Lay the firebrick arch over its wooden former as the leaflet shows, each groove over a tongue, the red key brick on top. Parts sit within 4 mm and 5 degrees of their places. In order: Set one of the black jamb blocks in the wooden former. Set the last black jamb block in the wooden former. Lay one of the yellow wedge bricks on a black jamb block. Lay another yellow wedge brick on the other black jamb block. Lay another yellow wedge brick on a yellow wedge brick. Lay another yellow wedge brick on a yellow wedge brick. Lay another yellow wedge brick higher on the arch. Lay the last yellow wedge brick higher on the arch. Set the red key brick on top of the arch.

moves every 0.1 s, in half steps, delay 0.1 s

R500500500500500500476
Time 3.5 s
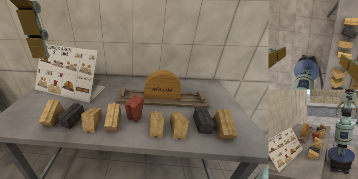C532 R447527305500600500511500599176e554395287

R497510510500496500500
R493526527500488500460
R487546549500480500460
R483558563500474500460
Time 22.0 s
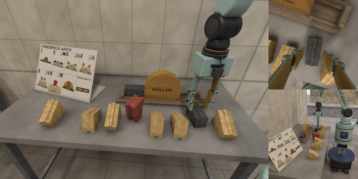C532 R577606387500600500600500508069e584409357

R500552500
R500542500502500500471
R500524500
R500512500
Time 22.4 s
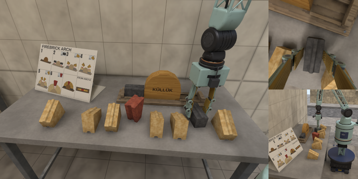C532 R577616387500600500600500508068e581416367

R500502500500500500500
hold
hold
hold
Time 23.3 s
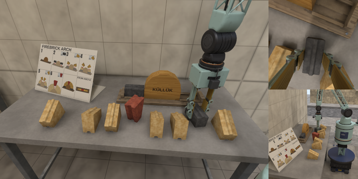C532 R576614388499600499598501518054e583413364

R502450522499462508500
R505454529499462508500
R506460535499460508500
R510470541501460508500
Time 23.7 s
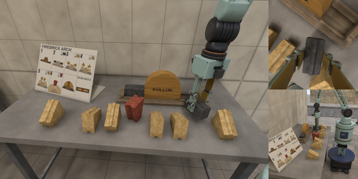C532 R577606392494600496589507545054e589409358

R514474542503460508500
R517476546503462508500
R519478546503462510500
R519480548503462510500
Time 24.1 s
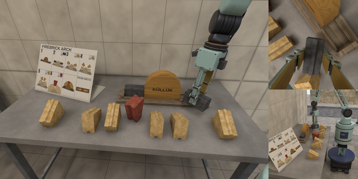C532 R579602400489599495574511566054e593409359

R519482548505462511500
R517482550505462509500
R515482550505460509500
R511484549505460509500
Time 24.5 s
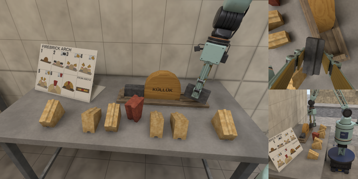C532 R583598411483598492549516586054e600412363

R505488549507462511500
R501490548507464513500
R497490544507466513500
R496488540505470511500
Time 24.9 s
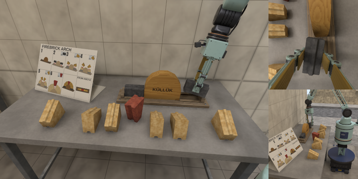C532 R584597421478597490522515596054e603415369

R495492530505478507500
R496494520504486504500
R497494510
R500492504502498502500
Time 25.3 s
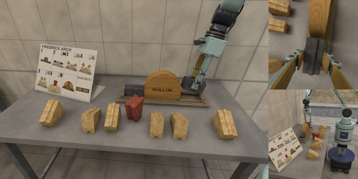C532 R583597427475596488507514599054e603417372

hold
hold
R500506498
R500520498
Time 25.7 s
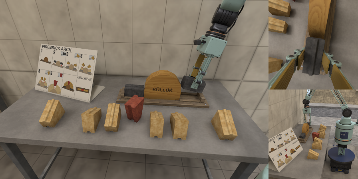C532 R583596427475596489506513599054e604417372

R500528498500500498500
R500526500499500494500
R494522501498500484500
R492522503497500474500
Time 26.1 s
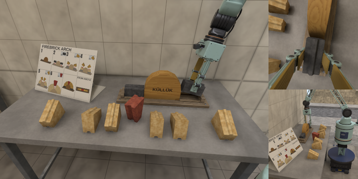C532 R583603427477597488507514599054e601420376

R488526501500500468500
R488530503499500470500
R491520507500500482500
R497508512503500494500
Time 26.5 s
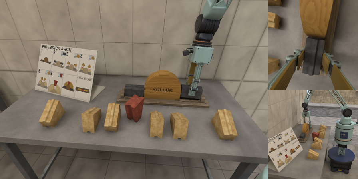C532 R581610427498599486510514599054e589424380

R500506504514498500500
R501508494524500499500
R497502492522500498500
R497506494508500499529
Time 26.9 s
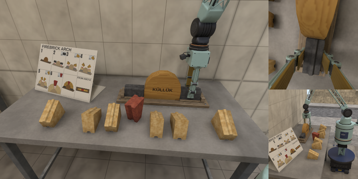C532 R581612427500600500510500600054e588421376

hold
R500504500
hold
hold
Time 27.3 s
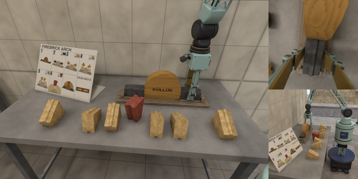C532 R580613427500600500510499599074e588421377

hold
hold
hold
R496480504500510500500
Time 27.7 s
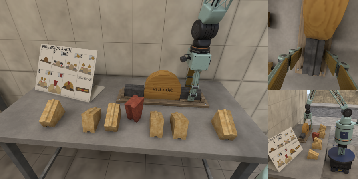C532 R580613427500600500510500600083e588421377

R489460505500520500500
R485442504500530500500
R482444500500536500500
R481448494498540500500
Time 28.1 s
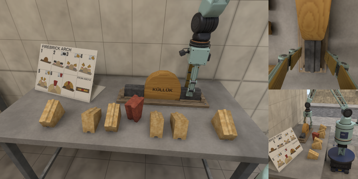C532 R578603427500600500529500596083e588416369

R477456487496540500500
R475468475494540499500
R472476461494540501492
R471486451494540501500
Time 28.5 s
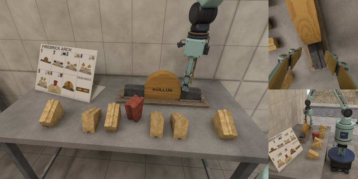C532 R573595422500600498555502583083e586412362

R472492445492540499488
R471496438492540499500
R471498434492540499500
R469500432490540499500
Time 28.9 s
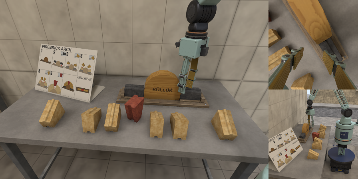C532 R567594412500600495575504566071e583410358

R469502432490540499500
R469504430490538499500
R470506428490538499500
R469508432488540499500
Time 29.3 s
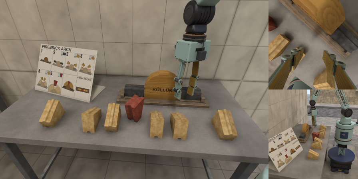C532 R560595396499599489592505539071e578407352

R471508434488540497500
R473508437488540497500
R475508439488538497500
R480508447488538497500
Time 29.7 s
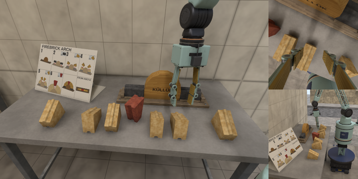C532 R554596383499599483599503511071e574407349

R483506456489534495500
R485504468490528497500
R490504477494518499500
R497502488496510500500
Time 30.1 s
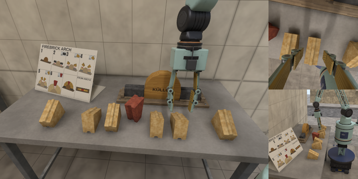C532 R551597376498598479600500491071e572407349

hold
hold
hold
R498518496
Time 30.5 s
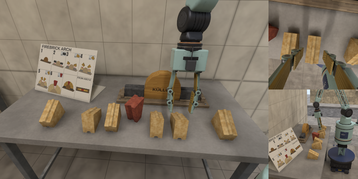C532 R551597375498598478599500489071e572407350

R499538492
R497556488
R498560486
R497556488
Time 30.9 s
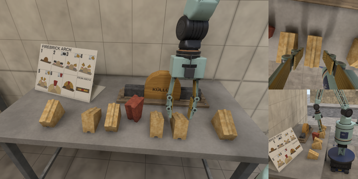C532 R551607373498597477599499489071e567413358

R499546490502500502469
R501526494
R500510498
R500500498500500500500
